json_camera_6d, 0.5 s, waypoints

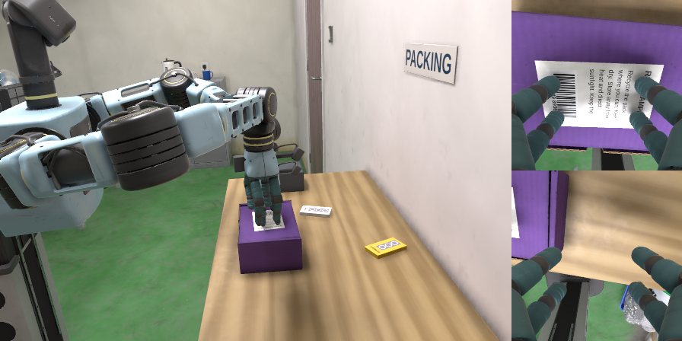R 16 82 831, 7 94 33, 21 31 -93, 60, tips 19 -38 131, 19 38 131, -19 39 131, -19 -38 131. L 32 111 1039, 7 94 33, 9 32 -94, 64, tips 19 41 131, 19 -40 131, -19 -40 131, -19 40 131. Base. Camera 548, -7 -94 -33
{"right": {"position": [0.016, 0.082, 0.831], "rotation": [0.976, -0.133, 0.173, 0.207, 0.307, -0.929], "gripper": 0.060, "thumb": [0.019, -0.038, 0.131], "index": [0.019, 0.038, 0.131], "middle": [-0.019, 0.039, 0.131], "ring": [-0.019, -0.038, 0.131]}, "left": {"position": [0.032, 0.111, 1.039], "rotation": [0.994, -0.095, 0.062, 0.090, 0.323, -0.942], "gripper": 0.064, "thumb": [0.019, 0.041, 0.131], "index": [0.019, -0.040, 0.131], "middle": [-0.019, -0.040, 0.131], "ring": [-0.019, 0.040, 0.131]}, "base": [0.000, 0.000, 0.000]}

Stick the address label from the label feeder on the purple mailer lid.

{"right": {"position": [0.016, 0.082, 0.832], "rotation": [0.976, -0.133, 0.173, 0.207, 0.306, -0.929], "gripper": 0.060, "thumb": [0.019, -0.038, 0.131], "index": [0.019, 0.038, 0.131], "middle": [-0.019, 0.038, 0.131], "ring": [-0.019, -0.038, 0.131]}, "left": {"position": [0.031, 0.103, 1.037], "rotation": [0.993, -0.096, 0.062, 0.090, 0.322, -0.942], "gripper": 0.065, "thumb": [0.019, 0.041, 0.132], "index": [0.019, -0.040, 0.131], "middle": [-0.019, -0.040, 0.131], "ring": [-0.019, 0.041, 0.131]}, "base": [0.000, 0.000, 0.000]}
